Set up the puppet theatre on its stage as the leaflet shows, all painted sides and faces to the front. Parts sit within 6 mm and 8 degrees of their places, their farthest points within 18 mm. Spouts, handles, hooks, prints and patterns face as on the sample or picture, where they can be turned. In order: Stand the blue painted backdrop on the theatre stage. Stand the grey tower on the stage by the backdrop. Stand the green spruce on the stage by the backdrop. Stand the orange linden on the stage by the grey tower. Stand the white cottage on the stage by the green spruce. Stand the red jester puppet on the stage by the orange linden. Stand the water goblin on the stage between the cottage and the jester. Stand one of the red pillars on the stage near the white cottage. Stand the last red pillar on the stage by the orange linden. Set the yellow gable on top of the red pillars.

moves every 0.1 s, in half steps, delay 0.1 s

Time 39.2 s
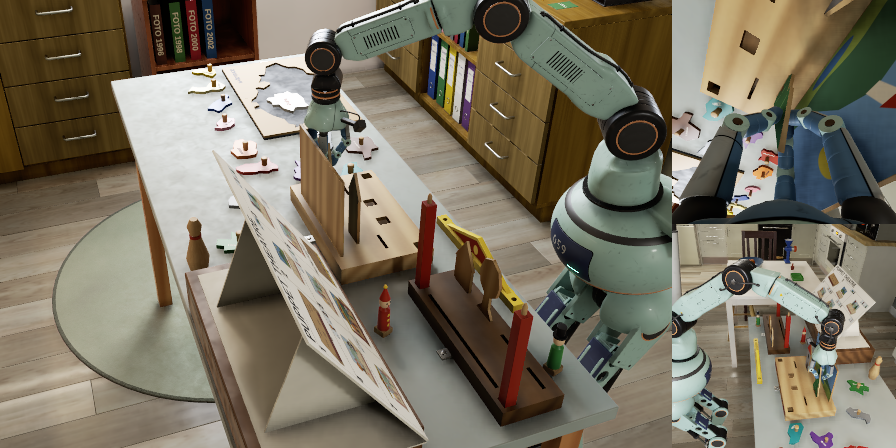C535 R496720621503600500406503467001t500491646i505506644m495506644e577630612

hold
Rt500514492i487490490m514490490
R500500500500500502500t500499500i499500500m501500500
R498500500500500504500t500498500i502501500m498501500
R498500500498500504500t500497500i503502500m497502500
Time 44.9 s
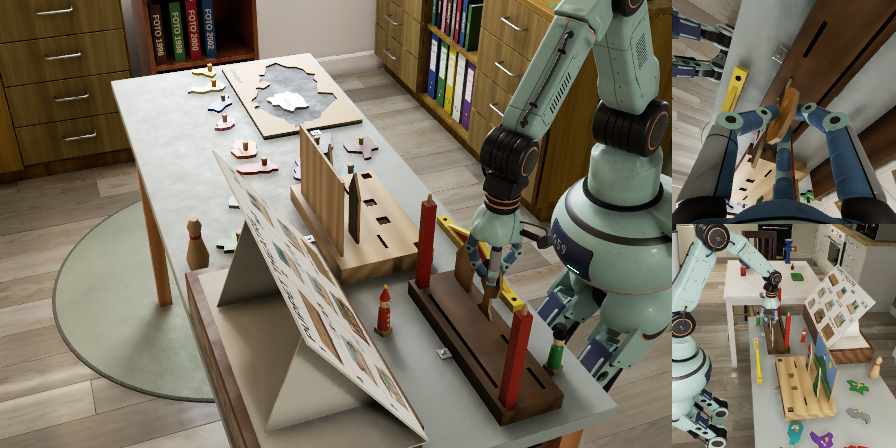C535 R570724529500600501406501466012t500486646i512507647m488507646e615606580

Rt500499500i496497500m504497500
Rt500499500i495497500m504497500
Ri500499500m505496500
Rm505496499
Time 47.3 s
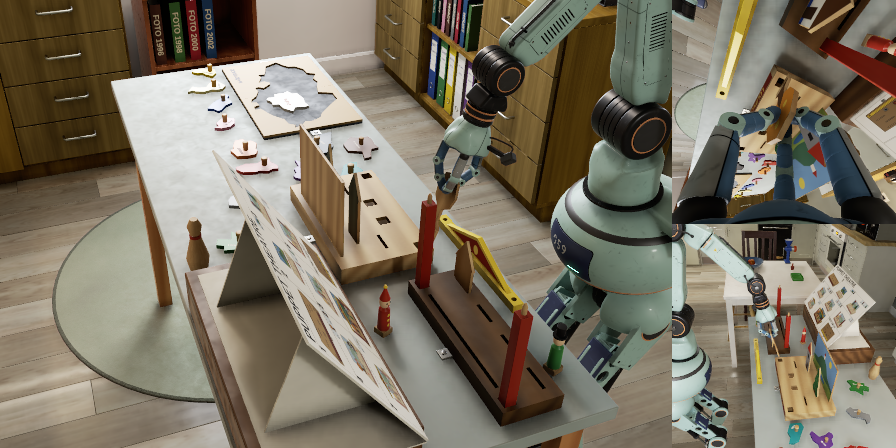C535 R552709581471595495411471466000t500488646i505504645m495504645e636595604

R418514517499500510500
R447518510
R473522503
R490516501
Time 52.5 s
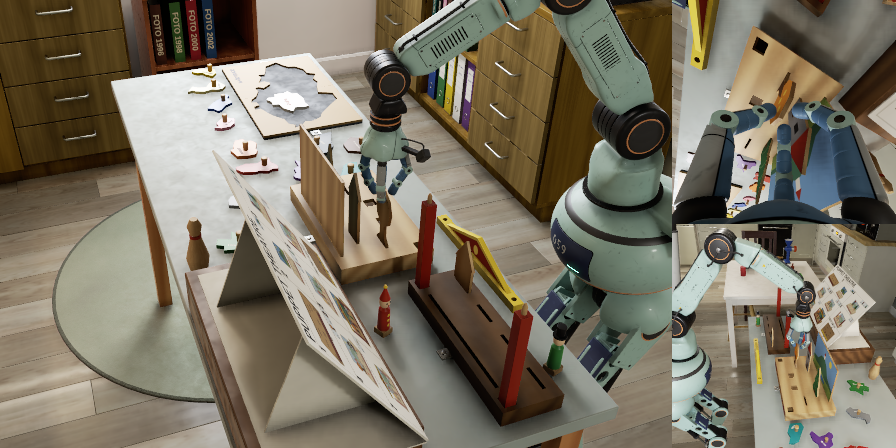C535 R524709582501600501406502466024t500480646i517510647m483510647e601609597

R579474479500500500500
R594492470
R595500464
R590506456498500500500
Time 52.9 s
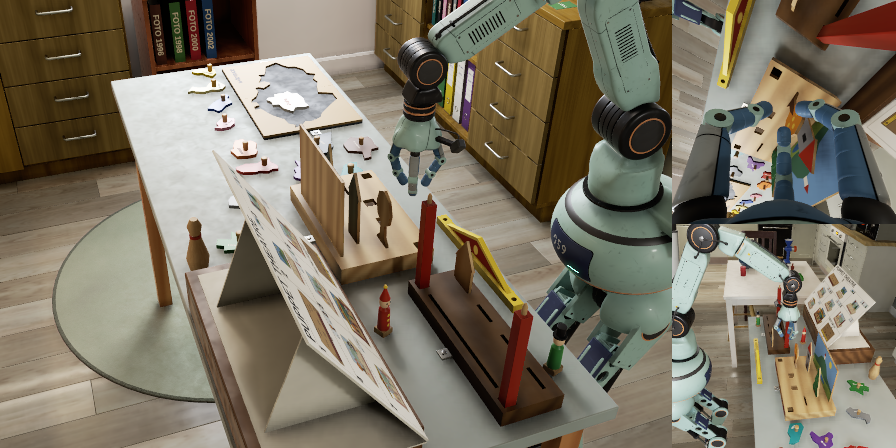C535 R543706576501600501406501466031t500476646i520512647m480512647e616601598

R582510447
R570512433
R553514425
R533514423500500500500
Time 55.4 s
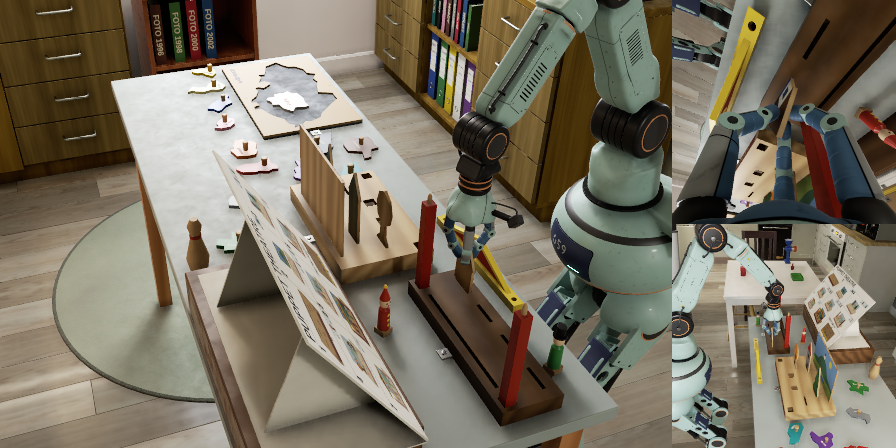C535 R562728549500600500406500465009t500486647i511507647m490506647e613605587

Rt500500499i495496499m500499499
Ri494496499
Rt500513494i489492492m514491492
Rt500523488i478486482m525485482
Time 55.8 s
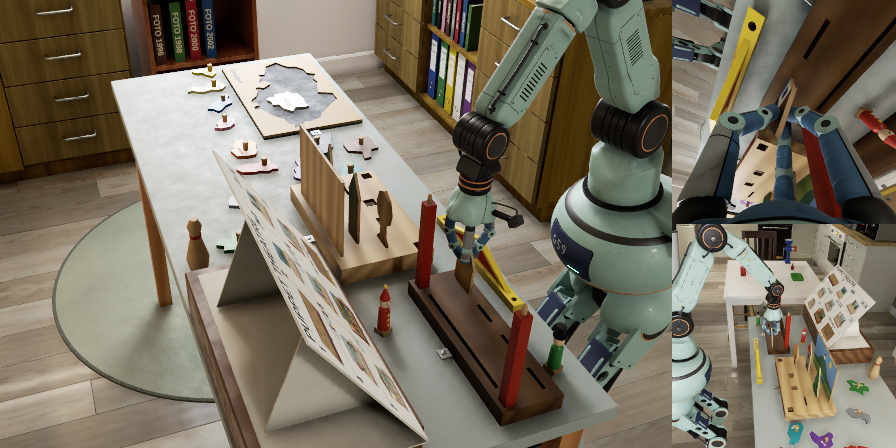C535 R562728549500600500406500465006t500486647i506505647m491505647e613605587

Rt500529482i471482472m532481473
Rm530482473
R500496500i472482473
R500478500
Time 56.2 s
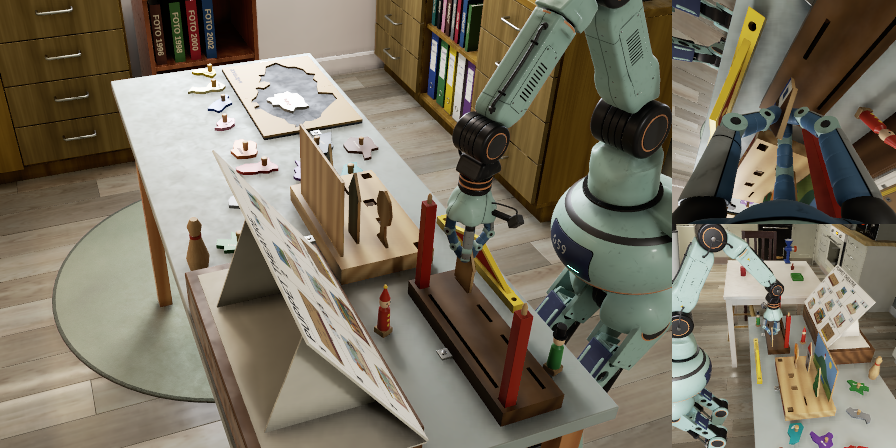C535 R562728549500600500406500465000t500489647i505504646m495505646e613605587

R498456502
R490436519500500502500
R479428540499500506500
R467444565499500508500
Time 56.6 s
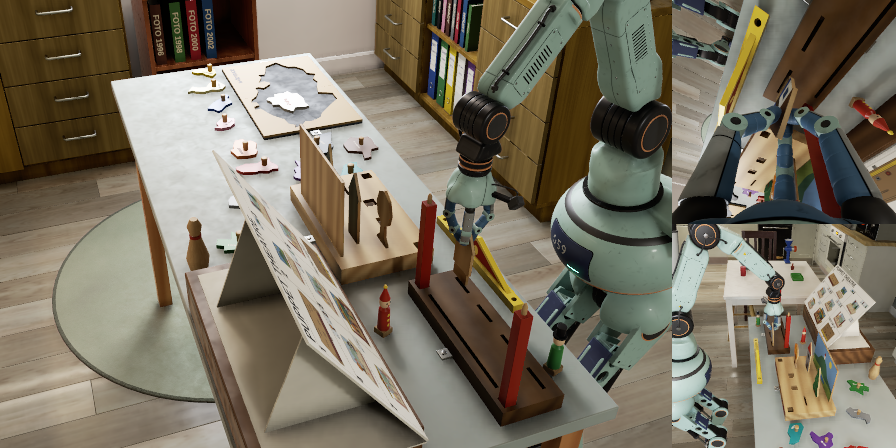C535 R560717552499600500406499465000t500489646i505504646m495505646e618602591

R454468585499500510500
R449484595499500512500
R447490597498500514500
R447496597498500514500
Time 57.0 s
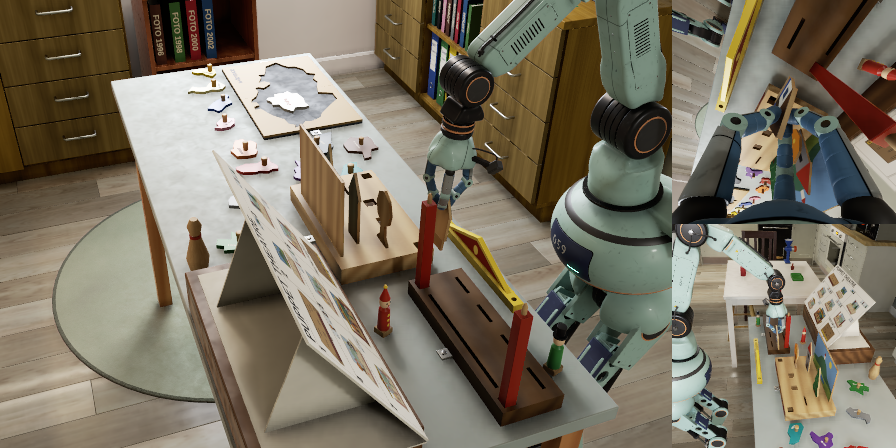C535 R550710571491600498407491465000t500489646i505504646m495505646e623599598

R449500597501500512500
R449502597501500512500
R447504597500500514500
R447504597498500514500
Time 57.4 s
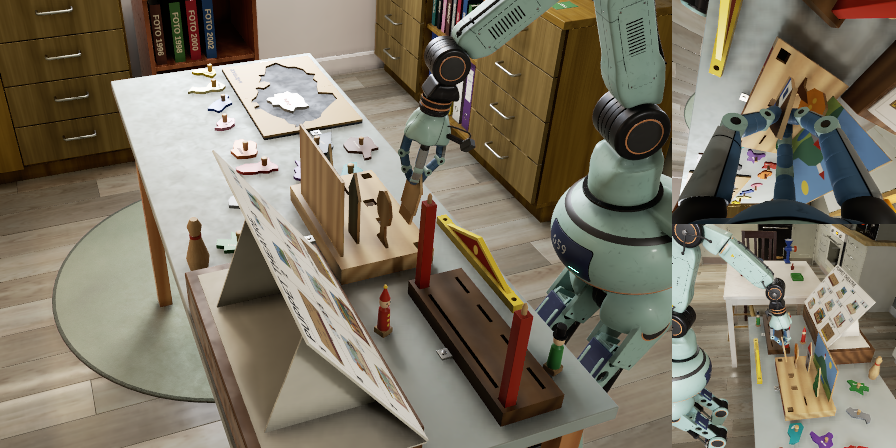C535 R538710592482598496408482465000t500489646i505504646m495505646e622599602

R447504597498500514500
R447506599500500514500
R447508597501500512500
R447512595499500512500
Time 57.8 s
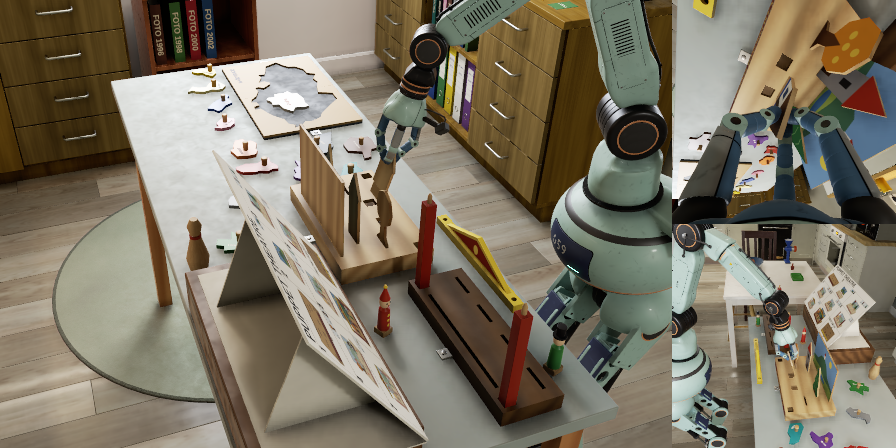C535 R525711616471596495411471465000t500489646i505504646m495505646e615601608

R449514595498500514500
R454518585501500512500
R462522568501500510500
R478528538
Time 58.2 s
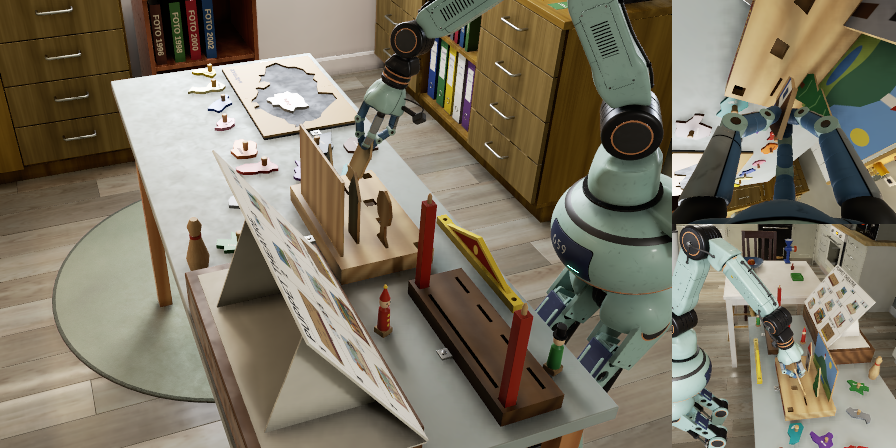C535 R515715634464593494413464466000t500489646i505504646m495505646e606606615

R492528515500500504500
R500516502
hold
R500500498
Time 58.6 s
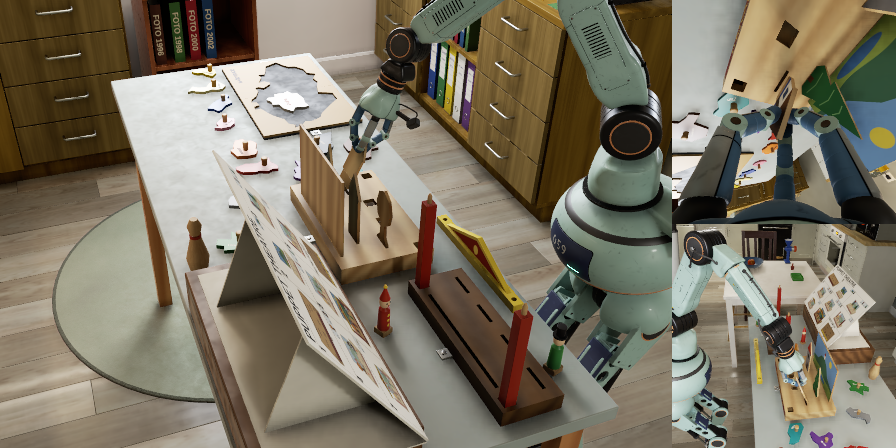C535 R514718636462592493414462466000t500489646i505504646m495505646e603607616

hold
hold
R500500500
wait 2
R498506500502502496500
R496512498505504494500
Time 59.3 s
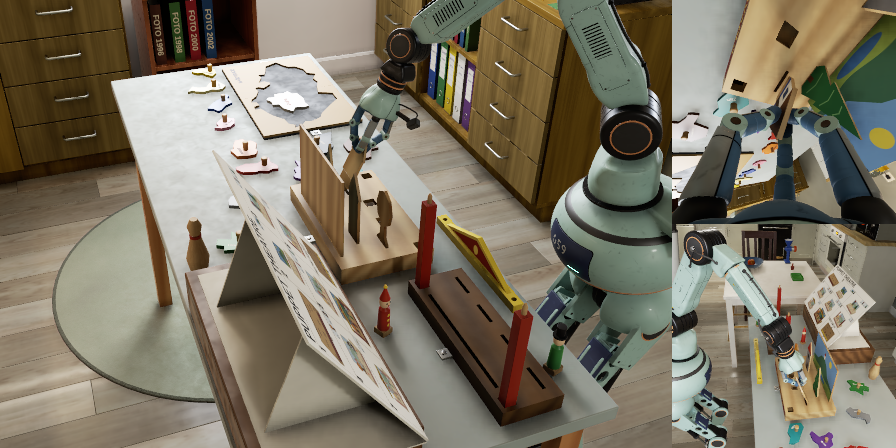C535 R514718636462592494414462466000t500489646i505504646m495505646e603607616

R496514498502502496500
R498512500500498498500
R504510500
R508506501500498500500
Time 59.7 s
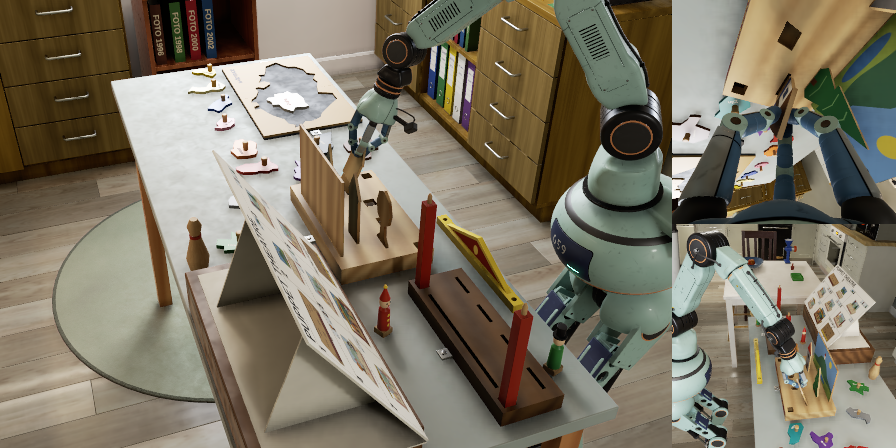C535 R513721635465594496413466466000t500489646i505504646m495505646e601609616

R506502497
R499502492501500494500
R485500494500502480500
R470500499502504468500
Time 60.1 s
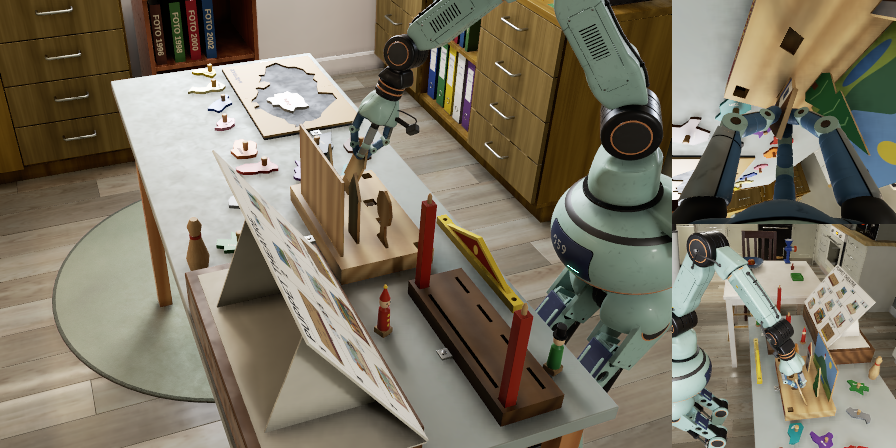C535 R514722634468595495412469465000t500489646i505505646m495505646e599610616

R462502500504504464500
R462504498506502464500
R466506496510502469500
R475510493509500475500
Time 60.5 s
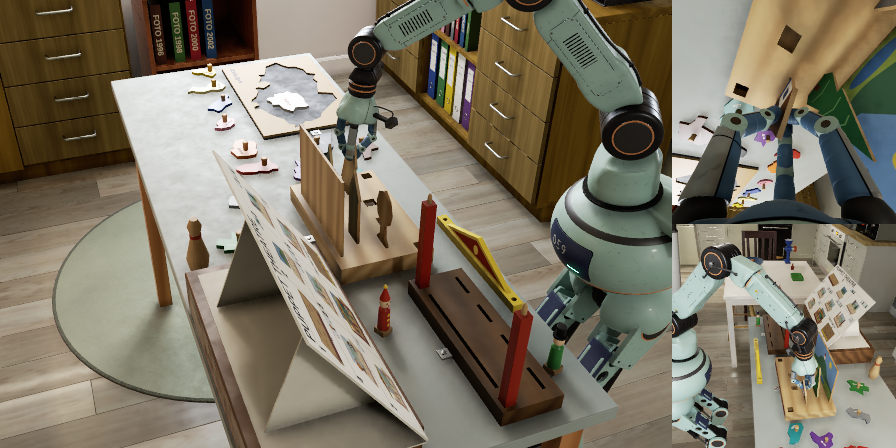C535 R507723634494600499406494466000t500489646i505504646m495505646e585621617

R487516494506500487500
R494518497
R500512500
hold
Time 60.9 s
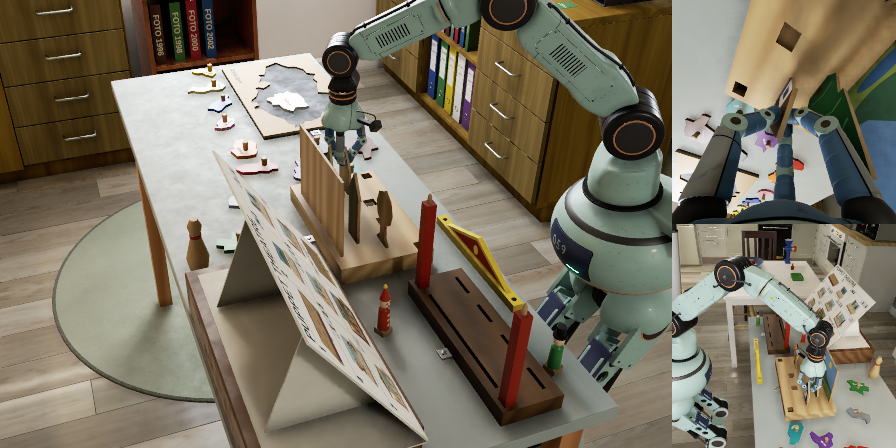C535 R504726633503600503406503467000t500489646i505504646m495505646e580626617

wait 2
Rt500514493i484490489m516490489
Rt500499500i499500500m501500500
Rt500498500i502501500m498501500
Rt500496499i503502499m497502499
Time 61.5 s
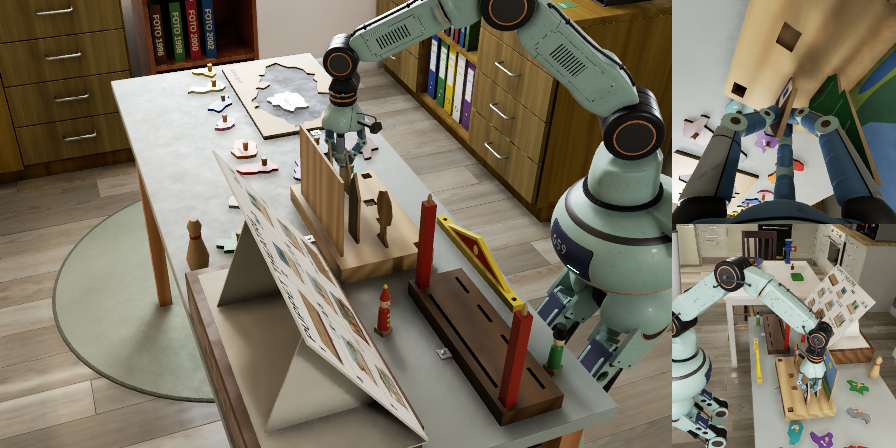C535 R504726633502600502406503467004t500487647i506505647m494505647e581626617

Rt500492499i509504499m491504499
Rt500492499m491504500
Rt500497500i507503501
Rm496501501
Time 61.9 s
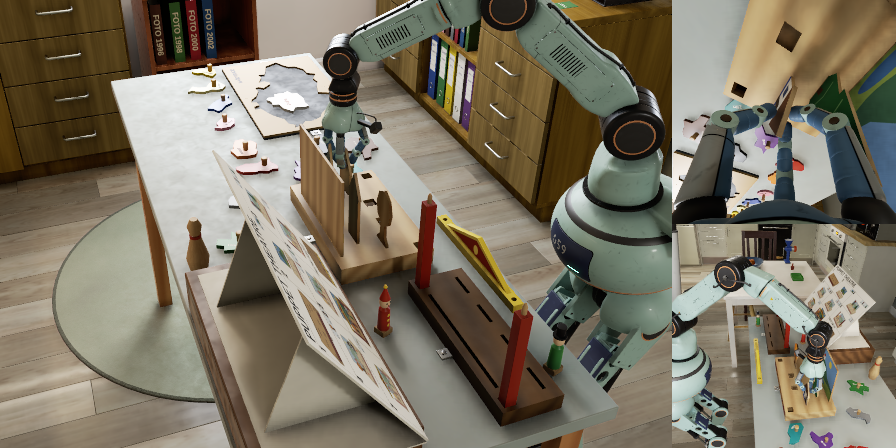C535 R504726633502600503406503467020t500479646i514509646m486509646e581626617

hold
R498500500i501500500
Rt500501500i501500500
R498500500
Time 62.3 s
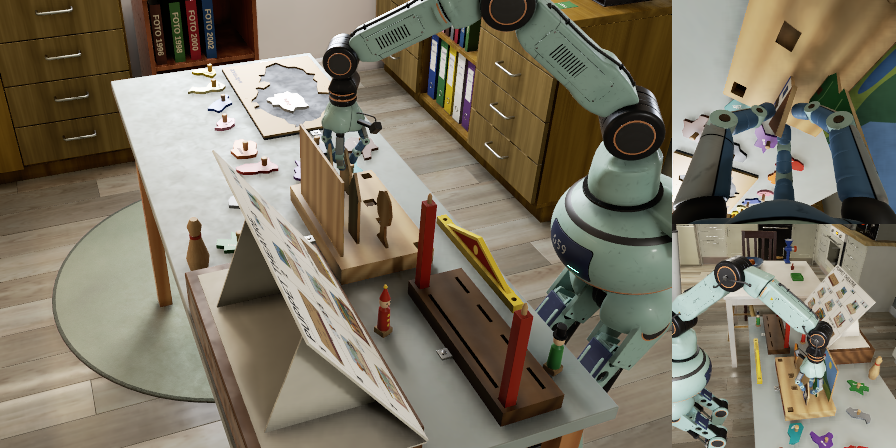C535 R504726633502600503406503467022t500480646i516510647m484509646e580626617

hold
hold
R500478500
R500452498
R502424496
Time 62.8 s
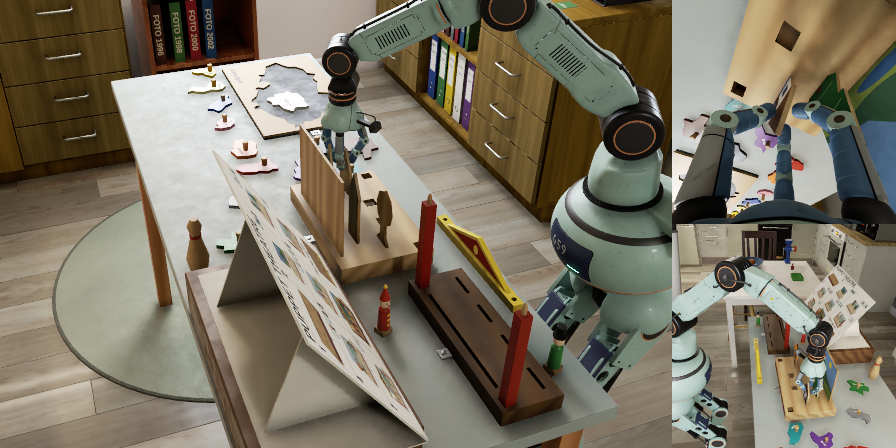C535 R504724633502600503406503467022t500481646i516510647m484509646e581625616

R503406488t500494500i506503500m494503500
R506408462t500490500i508505500m491505500
R511422435500498500500
R514442411
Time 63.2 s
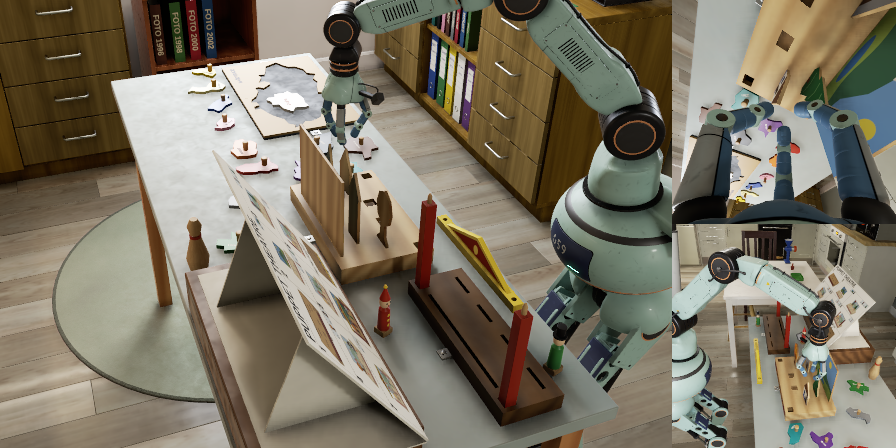C535 R505704627502600503406502466035t500474646i522513647m478513646e588618612

R517462399498498500500i502501500
R518476395498496500500
R518482393
R518488391498498500500
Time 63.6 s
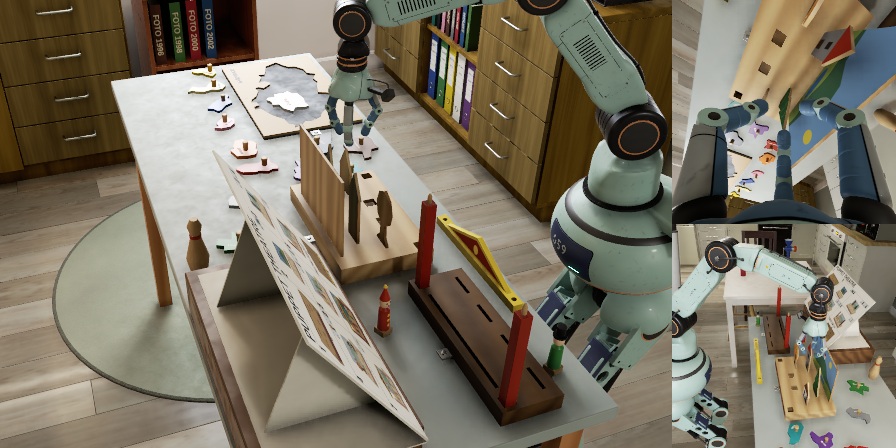C535 R508696609501600502407502464042t500471646i524515647m475514646e593614606

R516494391498496500500
R516498391
R519500389498498500500
R519502389
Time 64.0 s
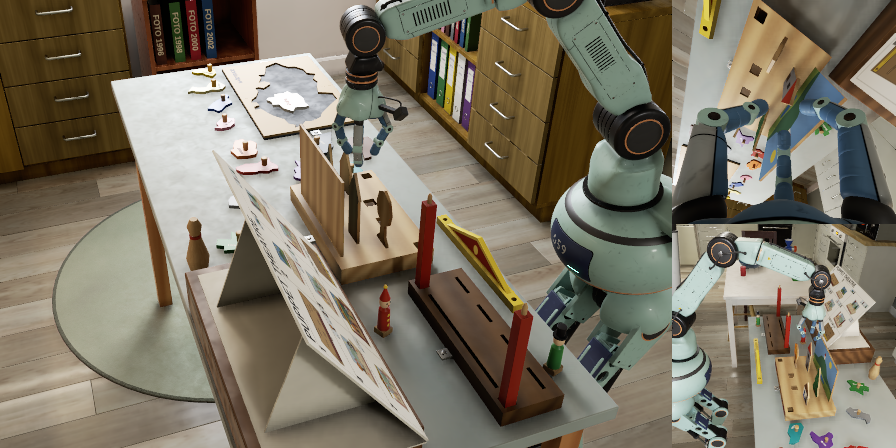C535 R512695585501600502407502462042t500471646i525515647m475514646e595613598

R518506391498496502500
R516510391
R516512391498498500500
R516518393498498500500
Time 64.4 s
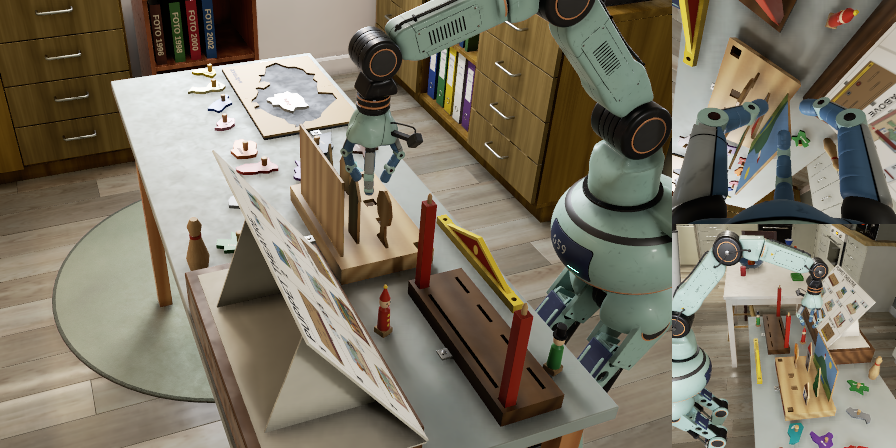C535 R516696560501600502408501461042t500471646i525515647m475514646e596614589

R518526395498496500500
R517536399
R515546405498498502500
R511556423498498502500
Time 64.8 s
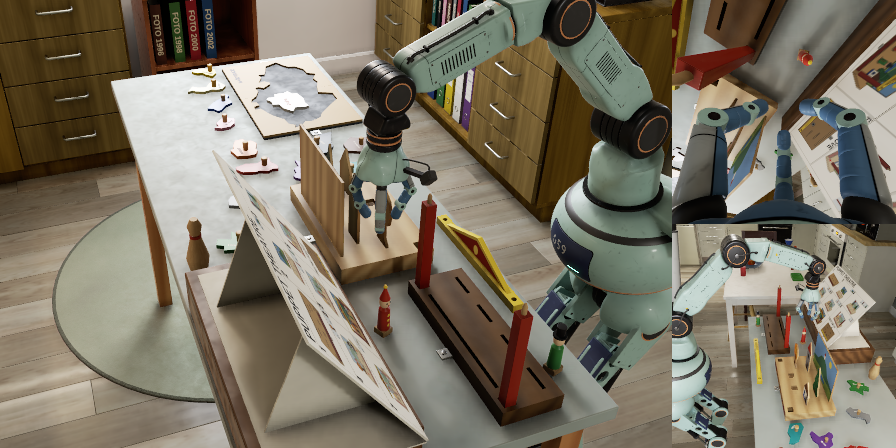C535 R520701537501600501409501459042t500471646i525515647m475514646e594620579

R508558449
R505550472
R501536490
R500520498
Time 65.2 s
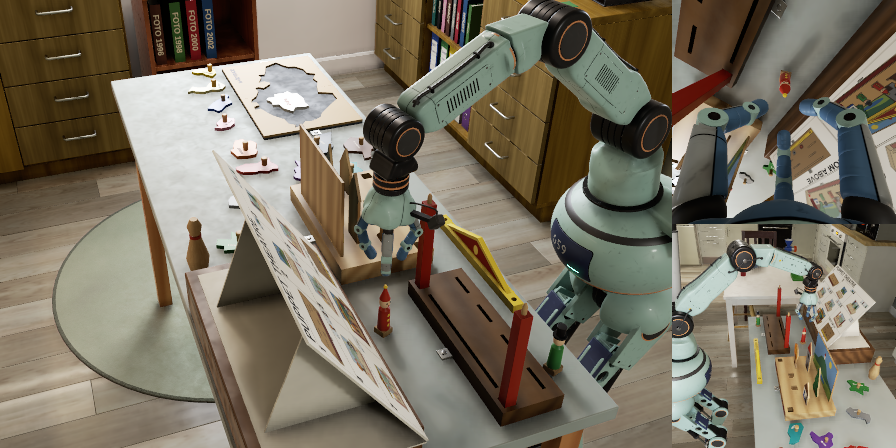C535 R522714524500600501409501458042t500471646i525515647m475514646e591626571

hold
hold
hold
hold
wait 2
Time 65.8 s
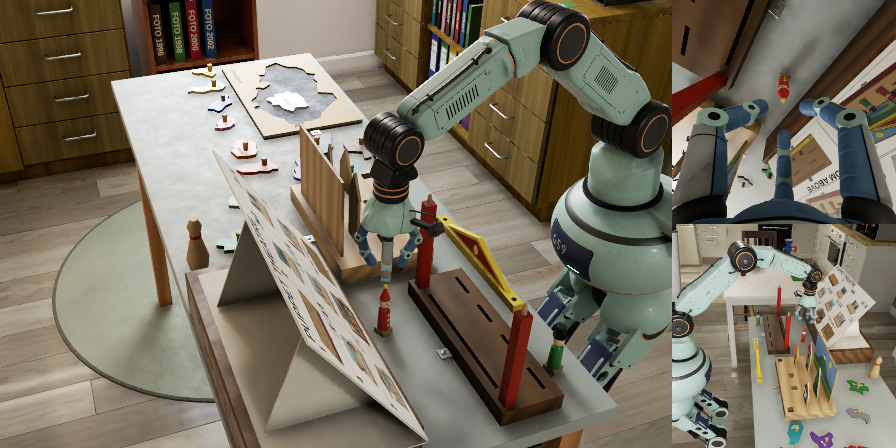C535 R522716524500600501409500458042t500471646i525515647m475514646e591627571

R500518500500498500500
R500538500498498500500
R500550502
R500556502500498500500
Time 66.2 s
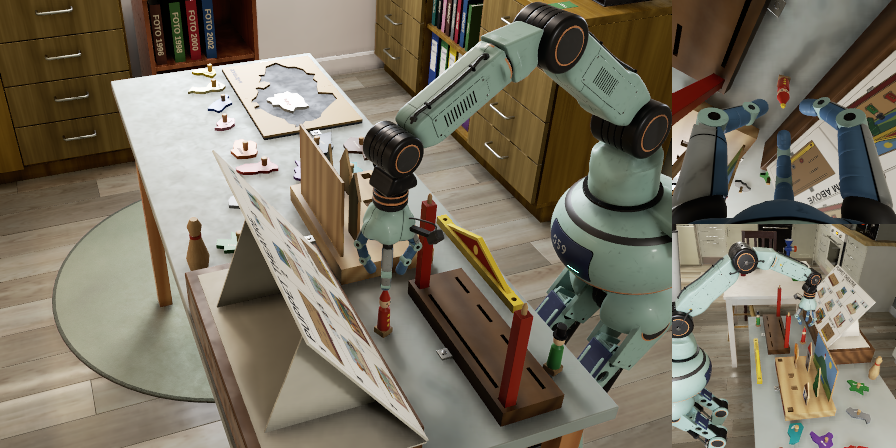C535 R522721524500600500410500457042t500471646i525515647m475514646e590628571

R502558500
R500558498t500504500i496497500m504498500
R500558500
R500556500t500504500i496497500m504498500
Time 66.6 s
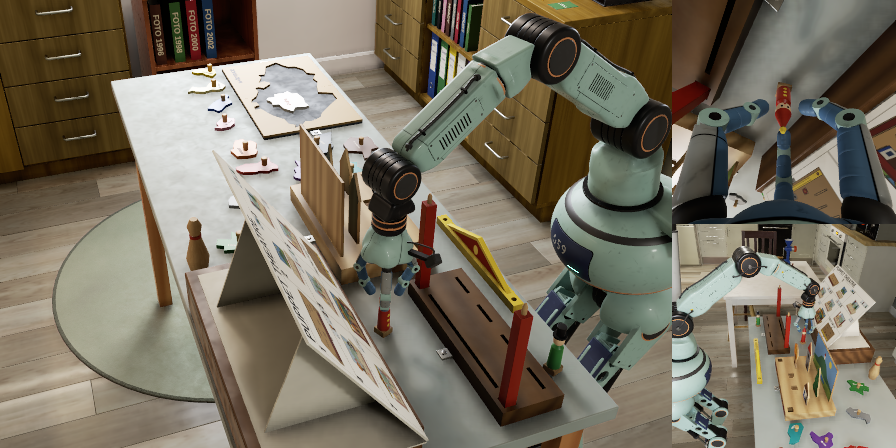C535 R522734524500600500410500456038t500473646i523513647m476514647e587632569

R500546500t500504500i496498500m504498500
R500532500t500504500i496498500m504498500
R500516500t500504500i495498500m504498500
R500504500t500504500i495497500m504497500
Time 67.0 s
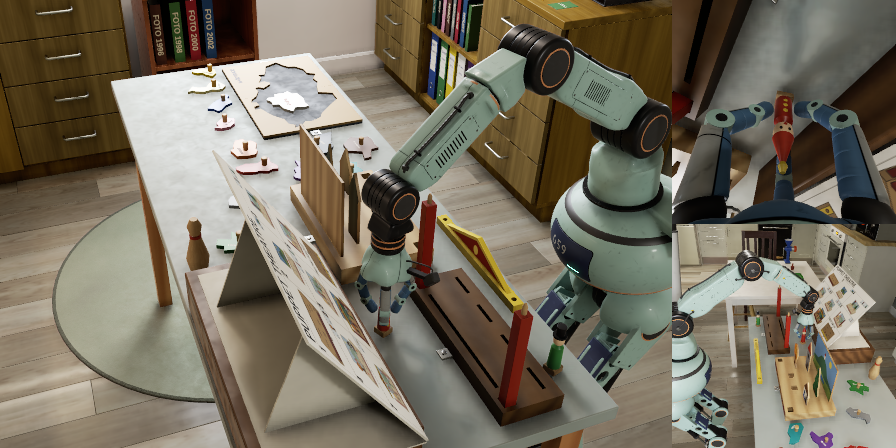C535 R522743525500600500410500456026t500479646i518510647m481511647e584636567

Rt500504500i495497500m504497500
Rt500504500i495497500m504497500
Rt500502500i498498500m505498500
Rt500508496i488493493m512494494
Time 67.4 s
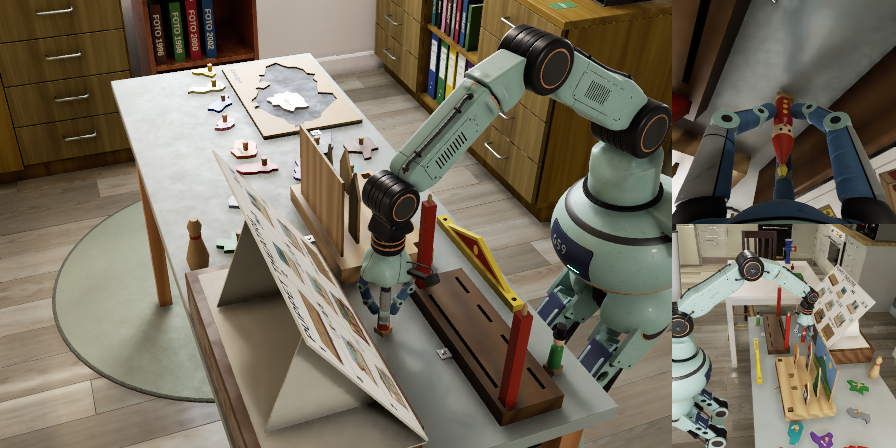C535 R522743525500600500410500456020t500482647i514508647m484509647e584636567

Rt500518490i476486483m523487484
Rt500525485i468482474m531482475
Rm530483476
Ri469484476m529483477
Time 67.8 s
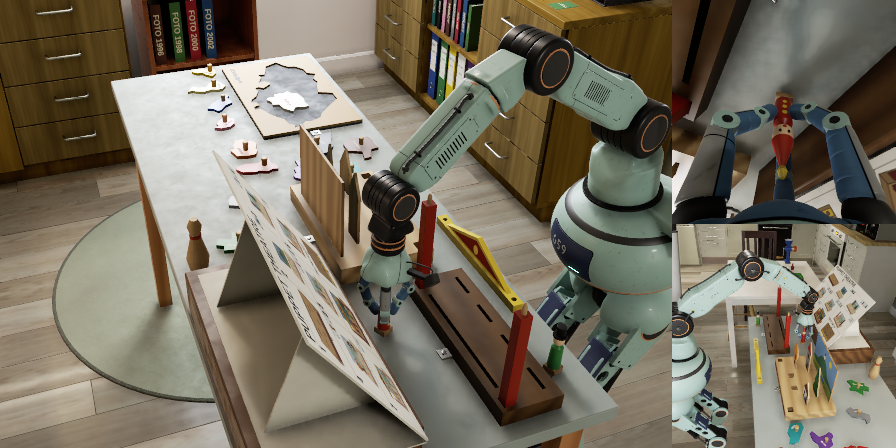C535 R522743525500600500410500456016t500483645i513507646m486508646e584636567

R500496500
R500480500
R500458502
R499430506498498500500
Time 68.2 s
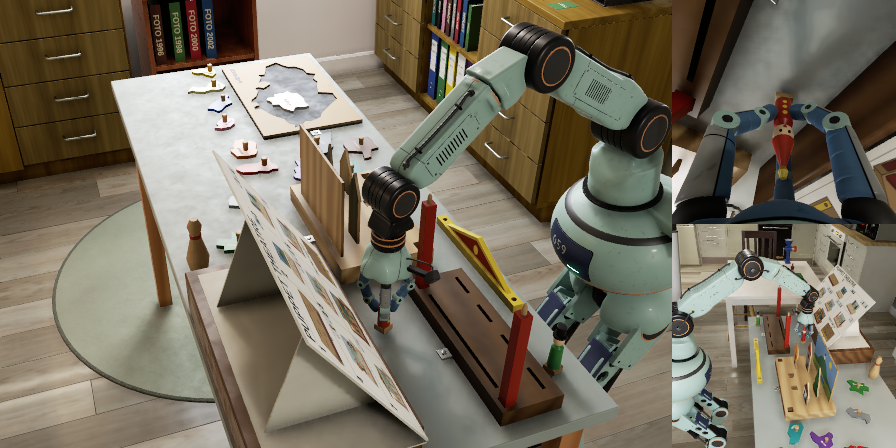C535 R522740525500600500410500456015t500484645i513507646m486508646e585635568

R501410510498496500500
R502402516500494500500
R503400525500490500500
R502402536498484500500
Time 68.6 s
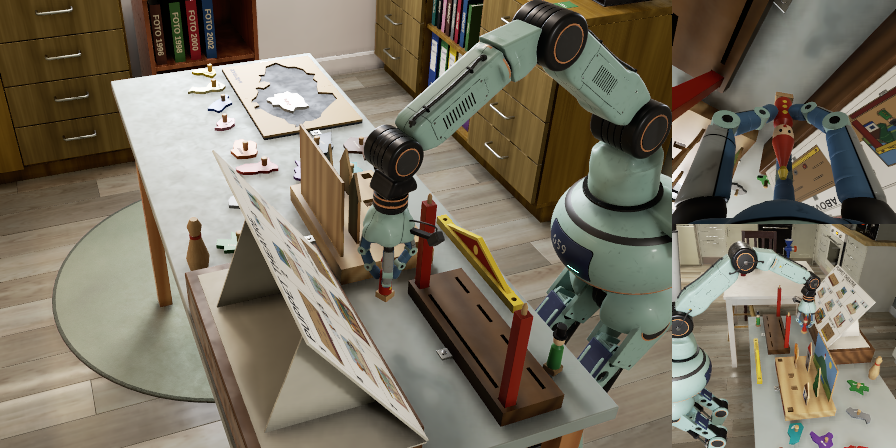C535 R522717528500600499412499452015t500484645i513507646m486508646e591624574

R503406549498478502500
R505416563498474502500
R506424571496470502500
R503440577496466504500
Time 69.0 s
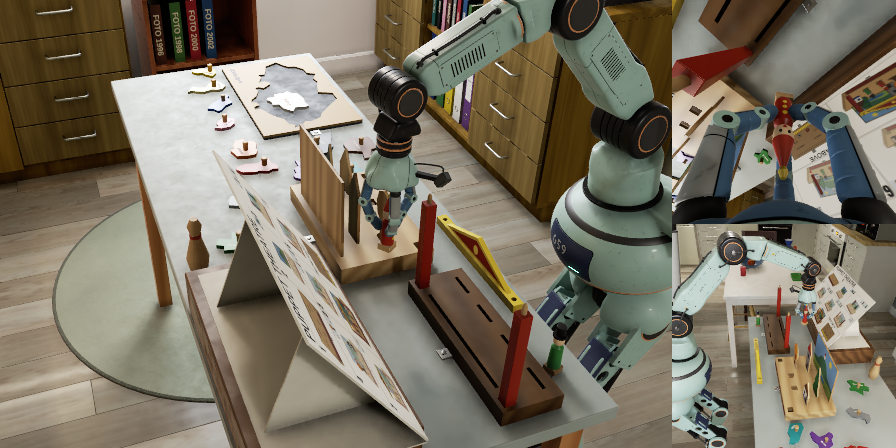C535 R523698541498600495423496436015t500484645i513507646m486508646e599614584

R503452581498466504500
R505464583498466504500
R505472583496464504500i469484476m529482477
R505478583495464506500
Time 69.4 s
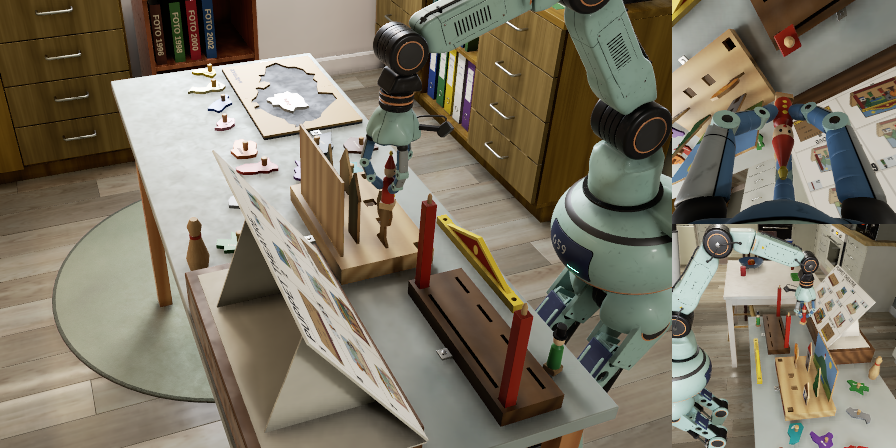C535 R524690556497600492440492420015t500484645i513507646m486508646e604608591

R505484583497464506500
R505492581497464506500
R505500581497464506500
R505510581499464508500
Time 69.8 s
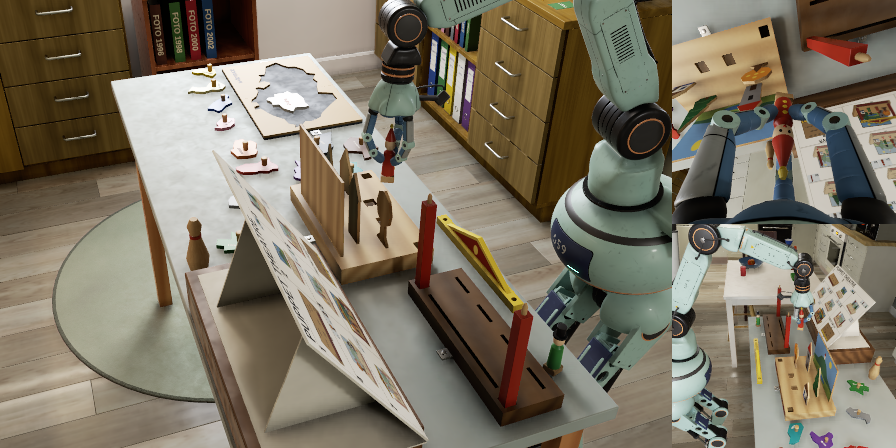C535 R525688574495599487464486408015t500484645i513507646m486508646e610604599

R503520583499464508500
R503536581497466508500
R503554577497466508500
R503574567499470506500
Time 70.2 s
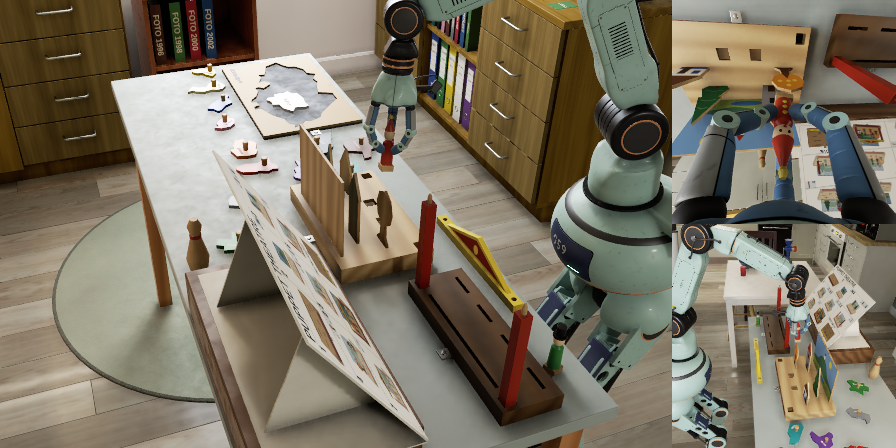C535 R525695594492598483494482402015t500484645i513507646m486508646e612602605

R502586553499478506500
R502596536500484504500
R501596524502490502500
R500588514502494502500
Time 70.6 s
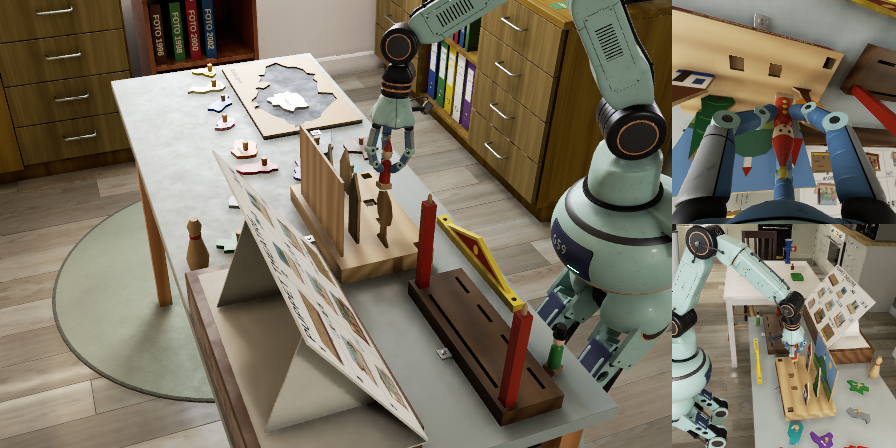C535 R526716603492598481507482402015t500484645i513507646m486508646e604606608

R499574506i469485476m529481476
R502554502
R500534500
R500516500
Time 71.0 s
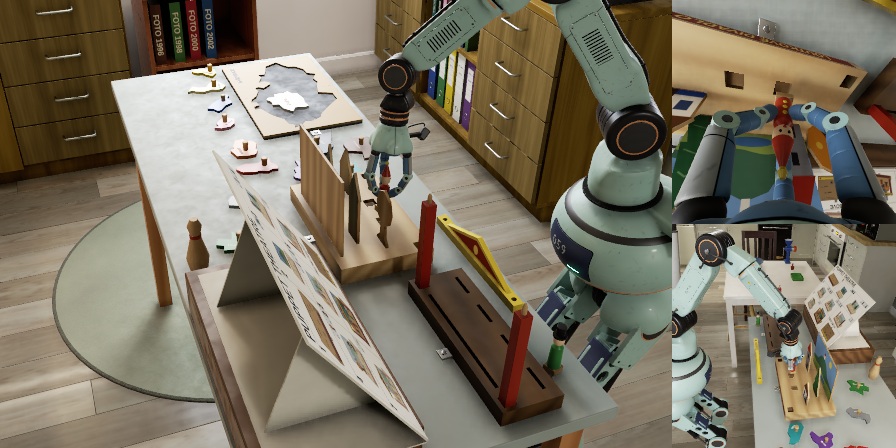C535 R526728604492598481508482402015t500484645i513507646m486508646e598610608

R500506500
hold
hold
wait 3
R504506498498506500500
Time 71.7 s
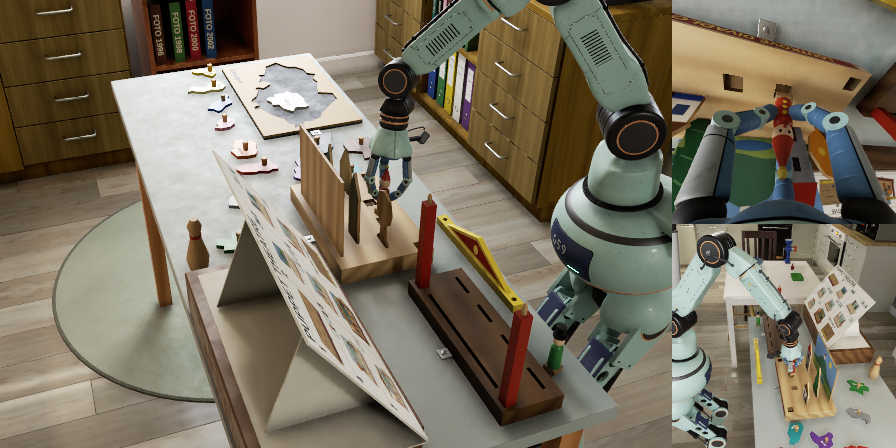C535 R526729604491598482508482402015t500484645i513507646m486508646e597610608

R506514497496512500500
R504516498
R500512500
R500508502
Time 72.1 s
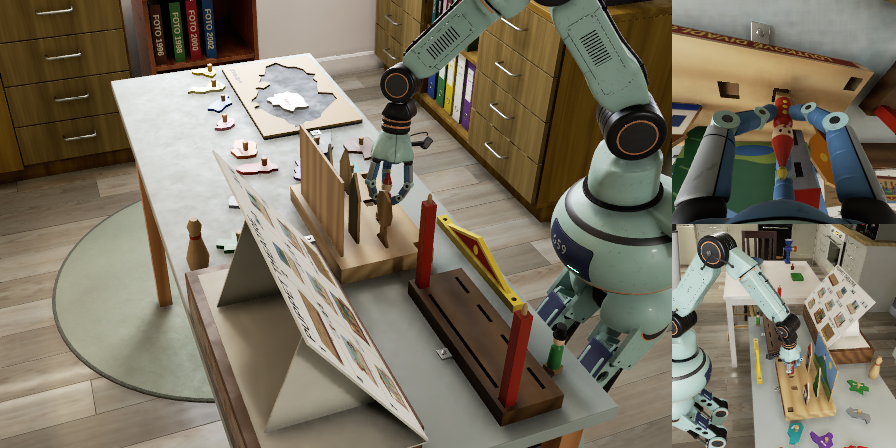C535 R527732604491598480503481402015t500484645i513507646m486508646e597611609

R502506504
R505504507
R505502507
R500502502508500497500
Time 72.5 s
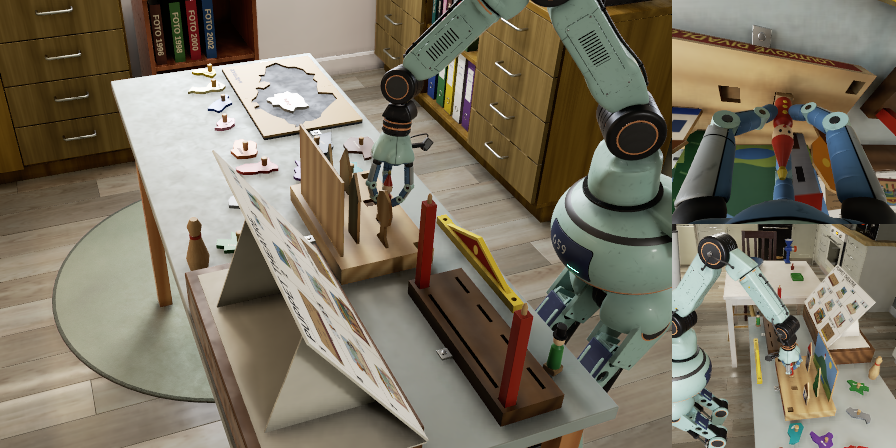C535 R527733605491598480503481402015t500484645i513507646m486508646e596611609

R497504494517498492500
R495506487519498490500
R493506487519500490500
R493506489517500492500
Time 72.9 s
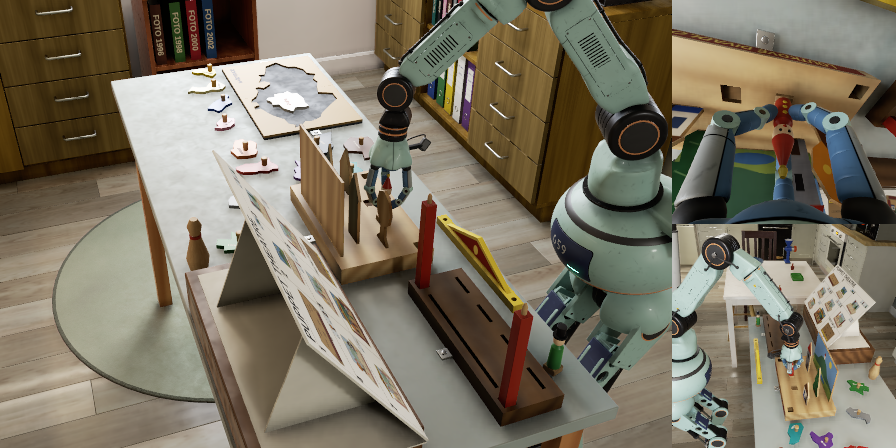C535 R527734603496600491503491400015t500484645i513507646m486508646e595612607

R495508489513500495500
hold
hold
R500500500500500500500
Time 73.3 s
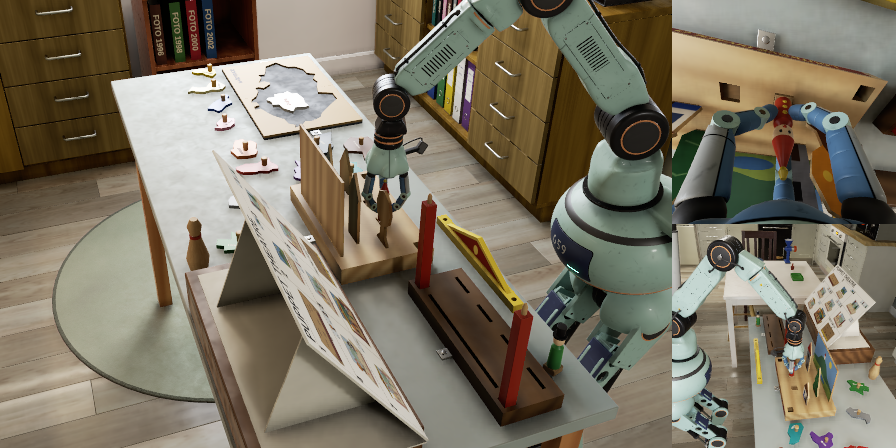C535 R526735602499600499503499400015t500484645i513507646m486508646e592614604

hold
Rt500518491i476488484m523485484
Rt500506498i491496496m509495496
Rt500499500i501500500m499500500
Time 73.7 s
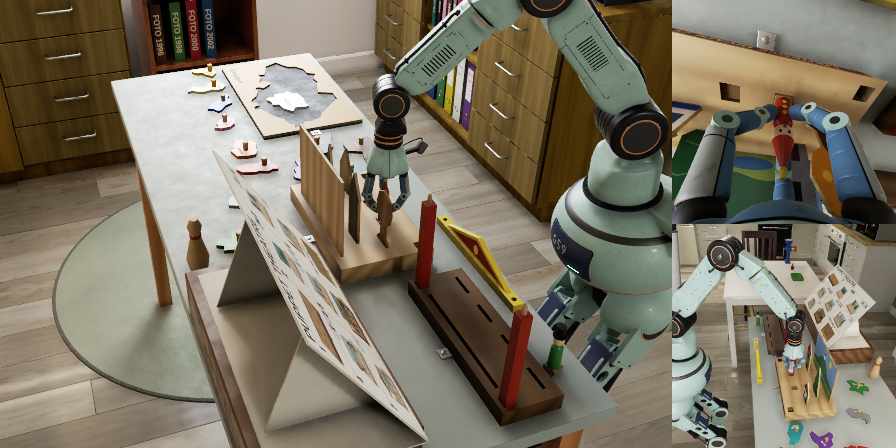C535 R526735602499600499503499400016t500483646i513507646m486508646e592614604

Rt500497500i503502500m498501500
Rt500495499i504502499m496502499
Rt500488500i512507500m490506500
Ri510506500
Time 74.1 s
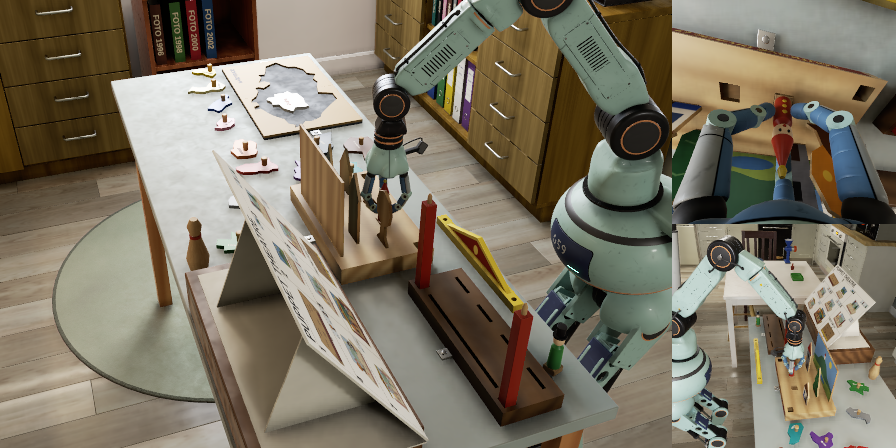C535 R526735602499600499503499400028t500476646i518510646m481510646e592614604

Rt500495501
Rm498502500
hold
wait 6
R500478500
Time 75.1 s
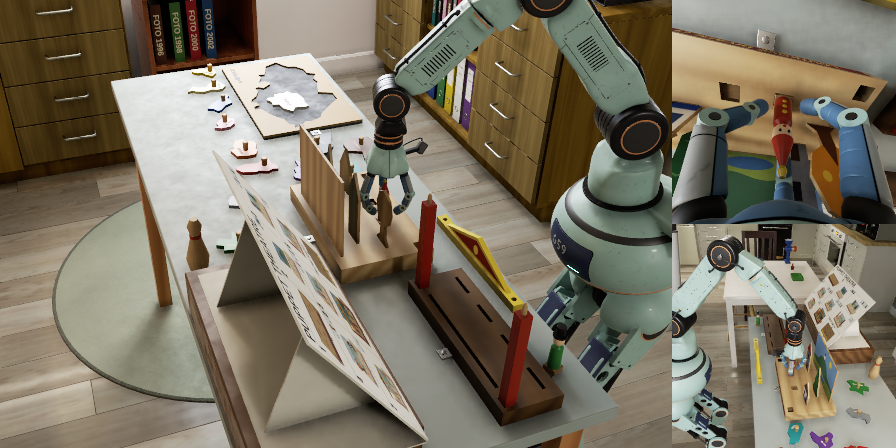C535 R526735602499600499503499400042t500471647i526515646m475515647e592614604

R502454500
R502430500
R502414498
R511406493
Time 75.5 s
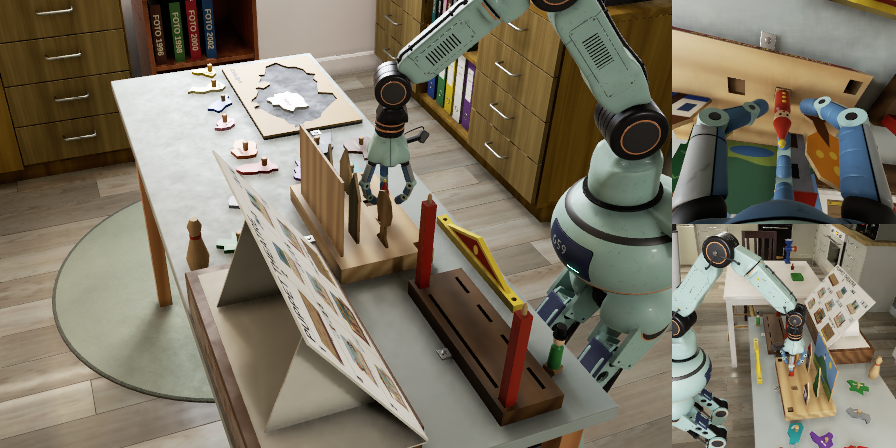C535 R526723602499600499503499400042t500471647i526515646m475515647e600609604

R524412483500498498500
R546434463500494498500
R568458447500492500500
R580480437500492500500
